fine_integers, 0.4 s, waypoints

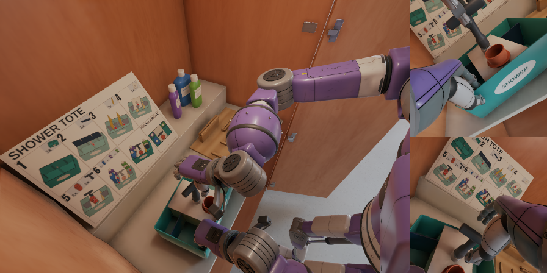R 456 156 205, 21 -2 -98, 97 -9 21, 72, tips 15 2 124, 21 89 125, 4 89 125, -13 88 122. L 358 224 77, 8 0 -100, -100 1 -8, 0, tips 15 -41 124, 21 -54 125, 3 -52 125, -12 -50 121. Base. Camera 257 346 697, 39 -55 -74, -86 -51 -7
45635,15555,20475,21992,20092,2069,7183,1484,237,12417,2089,8947,12542,412,8893,12523,-1258,8780,12209,35760,22442,7743,-21720,21942,-845,0,1545,-4150,12390,2114,-5367,12487,303,-5186,12454,-1213,-4996,12143,0,0,0

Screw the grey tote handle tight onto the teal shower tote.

45831,15641,20885,21507,19726,2775,7625,1489,108,12407,2085,9247,12547,419,9222,12528,-1254,9229,12193,35752,22450,7369,-21767,21963,-797,10,2017,-7960,10128,1941,-3324,11415,458,-4209,11953,-1085,-4216,11755,-11,-24,1
